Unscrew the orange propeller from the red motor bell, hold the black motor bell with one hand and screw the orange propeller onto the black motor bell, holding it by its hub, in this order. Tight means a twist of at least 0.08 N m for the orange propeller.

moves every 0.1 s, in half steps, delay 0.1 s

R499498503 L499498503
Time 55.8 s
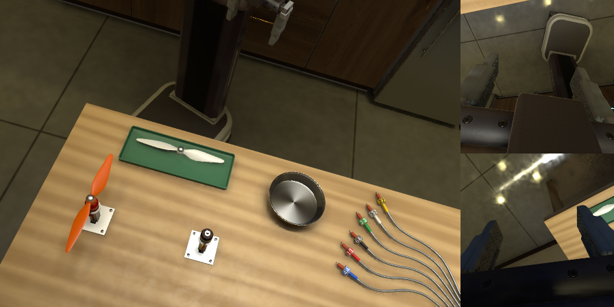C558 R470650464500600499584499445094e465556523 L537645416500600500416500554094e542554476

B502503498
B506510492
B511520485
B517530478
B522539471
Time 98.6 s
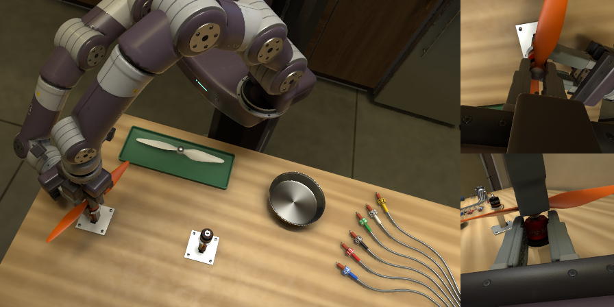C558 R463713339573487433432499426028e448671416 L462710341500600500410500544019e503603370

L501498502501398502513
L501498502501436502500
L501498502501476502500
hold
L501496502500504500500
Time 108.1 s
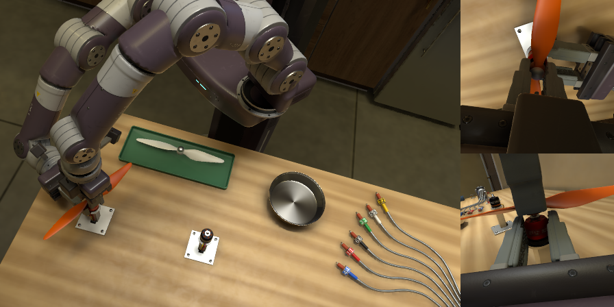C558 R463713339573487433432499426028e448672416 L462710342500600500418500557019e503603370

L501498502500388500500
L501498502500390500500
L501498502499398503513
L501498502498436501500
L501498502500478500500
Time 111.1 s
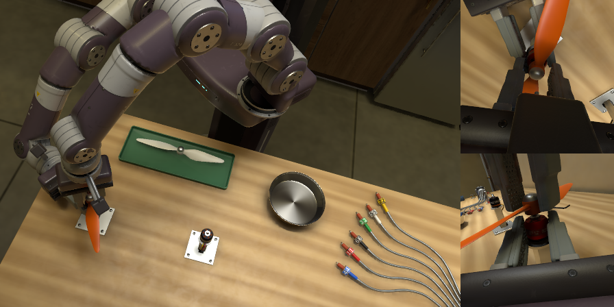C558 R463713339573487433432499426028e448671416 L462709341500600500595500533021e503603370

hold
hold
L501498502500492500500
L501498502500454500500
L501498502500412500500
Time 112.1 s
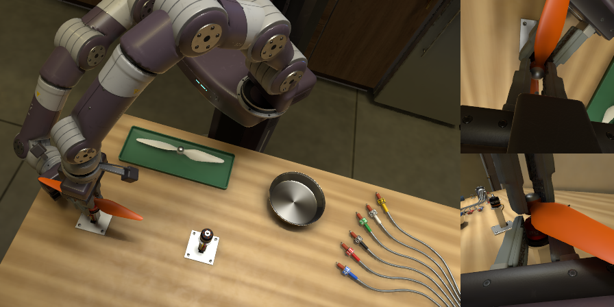C558 R463713339573487433432499426028e448672416 L462709341500600500517500599019e503603370

L501498502500388500500
L501498502501390502500
L501498502501390502500
L501498502500388500500
L501498502500388500500
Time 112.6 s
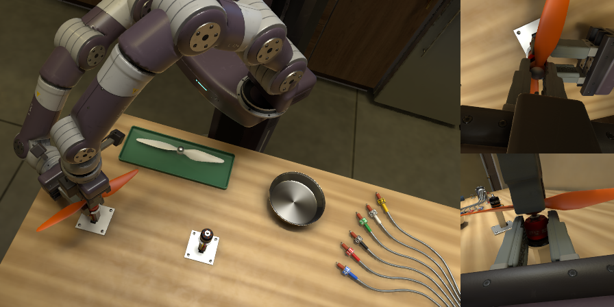C558 R463713339573487433432499427028e448671416 L462709342500600500417500556019e503603370

L501498502501390502500
L501498502501390502500
L501498502500390500500
L501498502498398501513
L501498502498436501500
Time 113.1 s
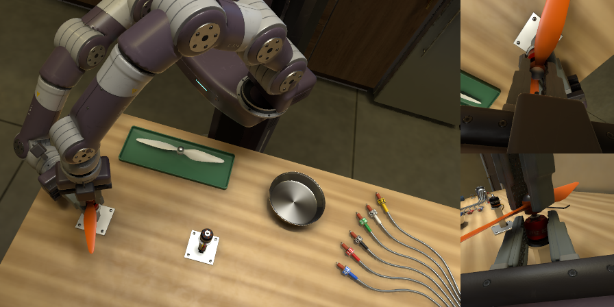C558 R463713339573487433432499426028e448671416 L462709342500600500409500459019e503603370

L501498502500476500500
hold
hold
hold
L501488502500518500500
L501478502498538501500
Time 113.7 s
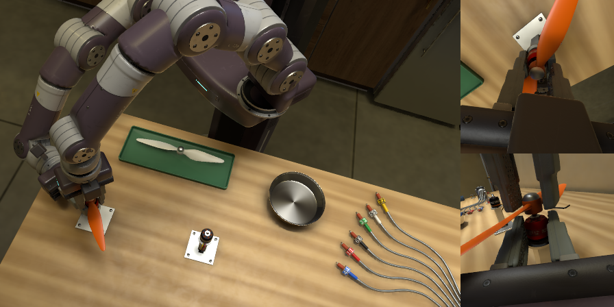C558 R463713339573487433432499426028e448671416 L462709341500600500414500450032e503603370

L501482502498564501500
L501490502500588500500
L501496502502600499500
L501498502500602500500
L501498502499600498500
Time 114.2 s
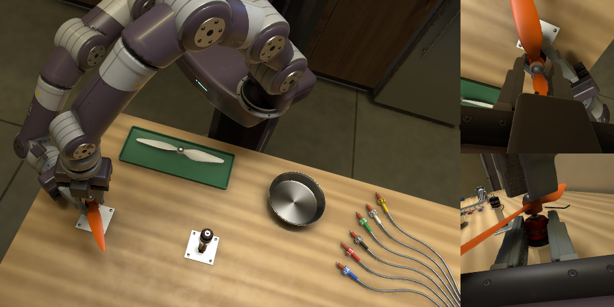C558 R463713339573487433432499426028e448671416 L462706341500600500402500522032e504601370

L501498502499600498500
L501498502500602500500
L501498502500602500500
L501498502500600500500
L501498502498600501500
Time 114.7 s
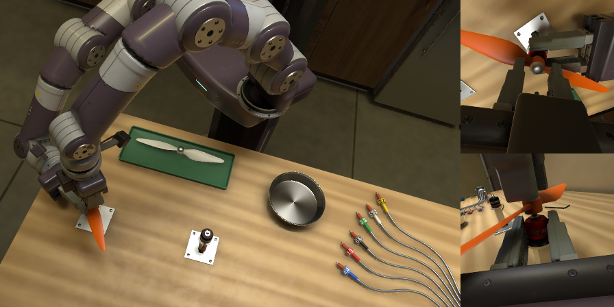C558 R463713339573487433432499426028e448671416 L462706341500600500452500588032e504601370

L501498502497602499500
L501498502499602498500
L501498502500600500500
L501498502500600500500
L501500502497602499500
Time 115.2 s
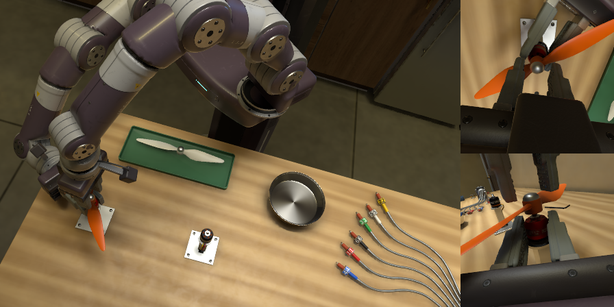C558 R463713339573487433432499426028e448671416 L462706341499600500552500585032e504601370

L501504502497598499500
L502512503500574500500
L501518502500548500500
L501514502500524500500
hold
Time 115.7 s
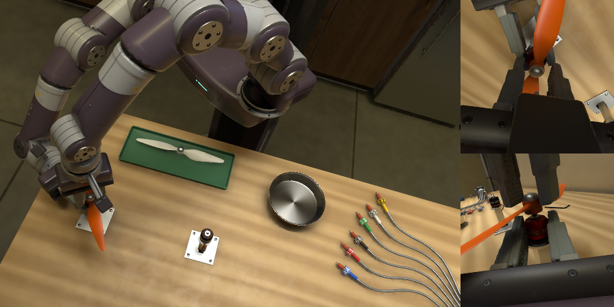C558 R463713339573487433432499427028e448671416 L462709341500600500594500533032e503603370

hold
L501496502500500500468
hold
hold
hold
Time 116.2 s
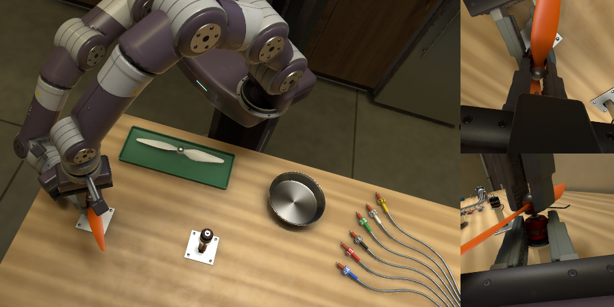C558 R463713339573487433432499427028e448671416 L462709341500600500595500532019e503603370

L501498502500492500500
L501498502500454500500
L501498502500412500500
L501498502500392500500
L501498502500390500500
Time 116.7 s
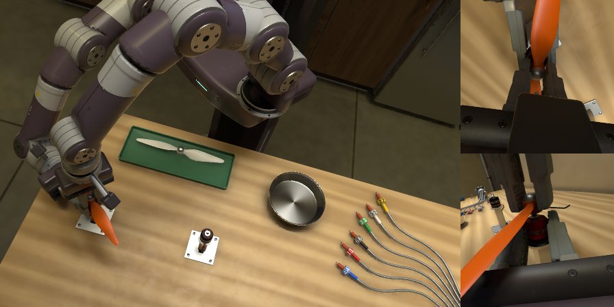C558 R463713339573487433432499426028e448671416 L462709341500600500572500570019e503603370

L501498502500390500500
L501498502501388502500
L501498502501388502500
L501498502500390500500
L501498502500390500500
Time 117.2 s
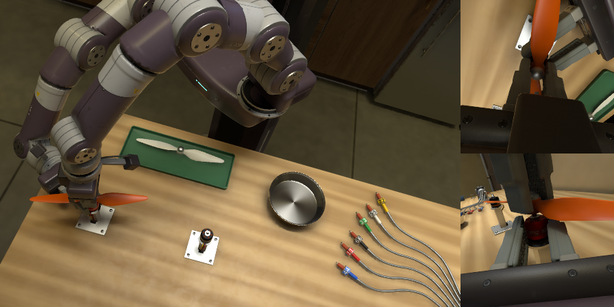C558 R463713339573487433432499426028e448671416 L462709341500600500486500599019e503603370

L501498502501390502500
L501498502501390502500
L501498502500388500500
L501498502501388502500
L501498502501390502500
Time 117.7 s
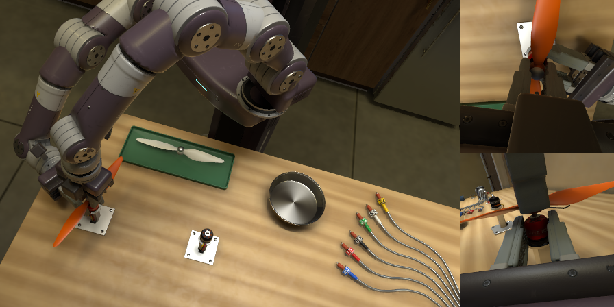C558 R463713339573487433432499426028e448671416 L462709342500600500404500528019e503603370

L501498502500390500500
L501498502500396500513
L501498502501436502500
L501498502498478501500
hold
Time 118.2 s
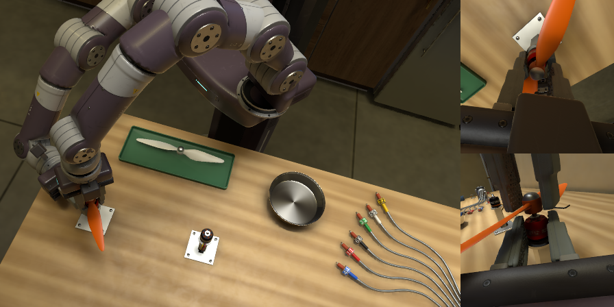C558 R463713339573487433432499426028e448671416 L462709341500600500413500450032e503603370

L501496502500504500500
L501486502500516500500
L501478502500536500500
L501482502500568500500
L501490502500596500500
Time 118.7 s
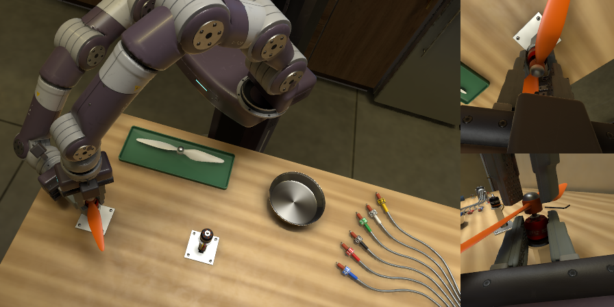C558 R463713339573487433432499426028e448671416 L462707342500600500407500462032e504602370

L501496502500608500500
L501498502499610498500
L501498502499612498500
L501498502500612500500
L501498502500612500500
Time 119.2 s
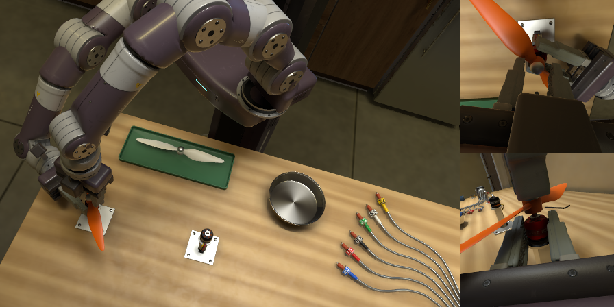C558 R463713339573487433432499426028e448671416 L462706341500600500417500556032e504601371

L501498502499610498500
Re502502499 L501498502497610499500e494496497
L502498503500610500500
L501498502500612500500
L501498502498612501500
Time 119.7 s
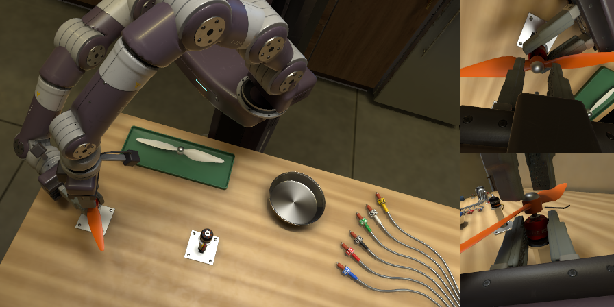C558 R463713339573487433432499426028e448671416 L462706342500600500516500599032e504601370

L501500502497610499500
L501504502499606498500
L501512502500582500500
L501518502500552500500
L501512502500524500500
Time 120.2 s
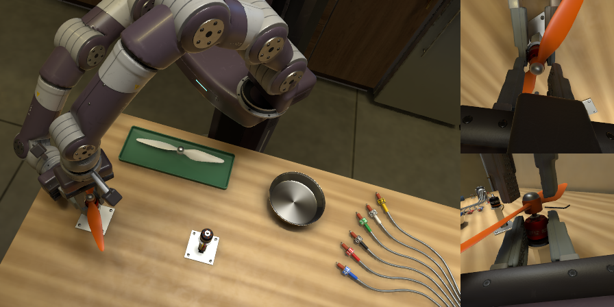C558 R463713339573487433432499427028e448671416 L462707341500600500585500552032e504602370

L499504503
hold
L501498502498500501468
hold
hold
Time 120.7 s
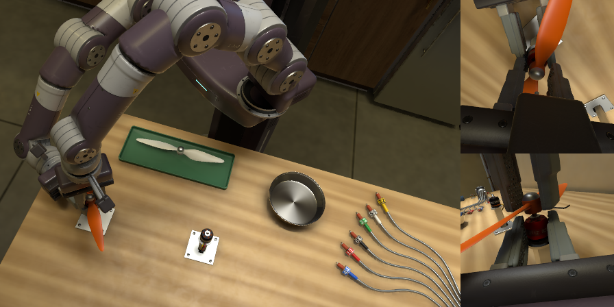C558 R463713339573487433432499426028e448671416 L462709341499600500590501543020e503603370

hold
L501498502500492500500
L501498502500452500500
L501498502500412500500
L501498502500394500500
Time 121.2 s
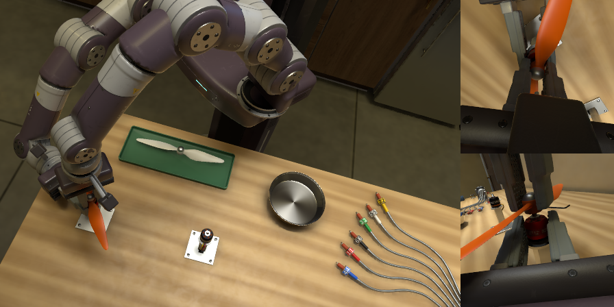C558 R463713339573487433432499427028e448671416 L462709341499600500577501563019e503603370

L501498502500390500500
L501498502501388502500
L501498502501388502500
L501498502501390502500
L501498502500390500500
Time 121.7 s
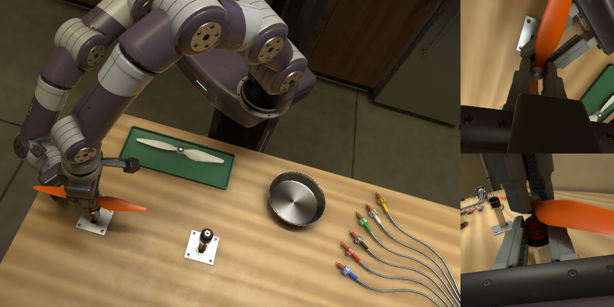C558 R463713339573487433432499426028e448671416 L462709341500600500485500599019e503603370

L501498502501388502500
L501498502501390502500
L501498502501390502500
L501498502501390502500
L501498502501396502500
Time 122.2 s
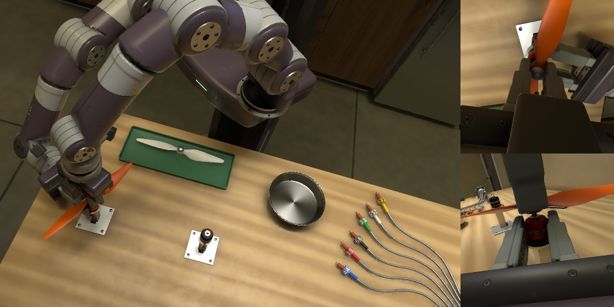C558 R463713339573487433432499427028e448671416 L462709342500600499407500537019e503603370

L501496502501410502500
L501492502501446502500
L501490502500480500500
L501492502
hold
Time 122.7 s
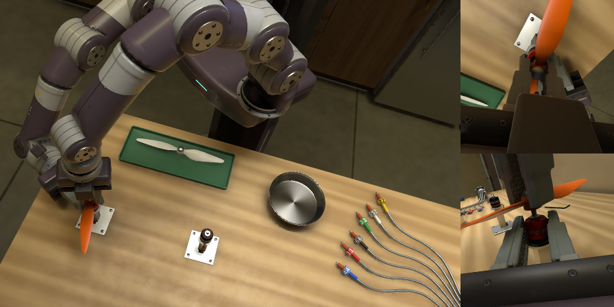C558 R463713339573487433432499426028e448671416 L462708341499600500401499484019e503602370

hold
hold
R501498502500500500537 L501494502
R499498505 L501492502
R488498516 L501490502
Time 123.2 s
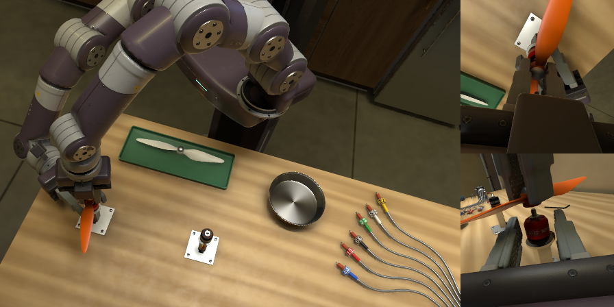C558 R463714339573487433432499426057e448671416 L462707341500600500401500484019e504602370

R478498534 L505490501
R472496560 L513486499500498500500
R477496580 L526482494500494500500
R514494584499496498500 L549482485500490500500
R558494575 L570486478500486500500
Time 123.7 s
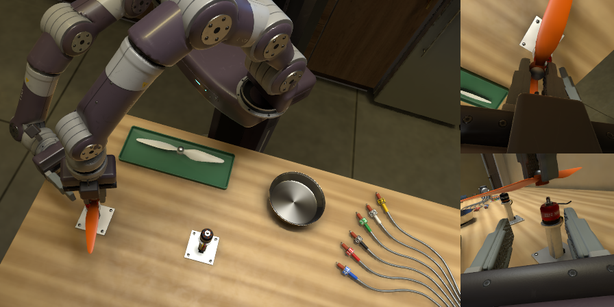C558 R459714355573487433432500427065e441663421 L467704339499600500402499480019e508598370

R589496545500494500500 L583492472500486500500
R605496513502492499500 L587496470499488498500
R607498484503492498500 L585498471499490498500
R602498464503494498500 L581500472501490497500
R595498449500496500500 L577498474499490498500
